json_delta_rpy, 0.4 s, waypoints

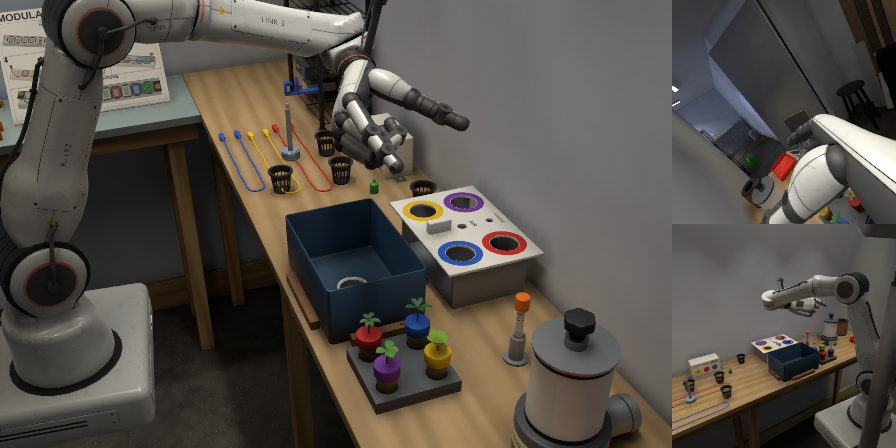R 616 -86 356, 59 -74 -32, -78 -62 0, 100, tips 21 -16 175, 22 148 176, 9 62 106, -14 57 94, -30 55 85. Base. Camera 303 -970 800, 17 83 -52, 97 -22 -3

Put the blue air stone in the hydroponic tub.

{"arm": {"position": {"x": 46.6, "y": 121.3, "z": -41.3}, "rotation": {"roll": 9.8, "pitch": 12.3, "yaw": 21.1}, "thumb": {"thumb_x": -0.2, "thumb_y": 0.3, "thumb_z": 0.1}, "index": {"index_x": 0.3, "index_y": 0.1, "index_z": 0.0}, "middle": {"middle_x": -0.1, "middle_y": 0.0, "middle_z": 0.4}, "ring": {"ring_x": -0.1, "ring_y": -0.4, "ring_z": 0.3}, "little": {"little_x": 0.3, "little_y": 0.0, "little_z": -0.1}}}
